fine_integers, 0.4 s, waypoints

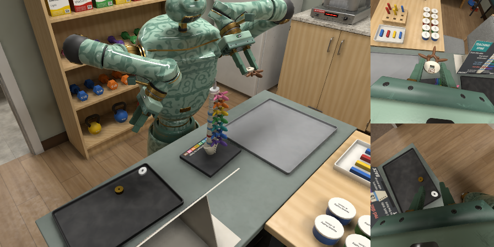R 471 -321 964, -4 -59 -80, -100 7 0, 36. L 551 58 1127, 73 12 -67, 16 -99 1, 38. Base. Camera 1227 -463 1503, -75 32 -58, 40 91 -1
47142,-32054,96398,17872,-19068,5847,3625,55112,5815,112686,-28059,-2340,-12503,3765,0,0,0

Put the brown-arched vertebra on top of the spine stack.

46844,-35202,91398,12309,-21911,4296,3625,53055,-1805,113486,-27330,-5420,-11088,2780,7,13,0
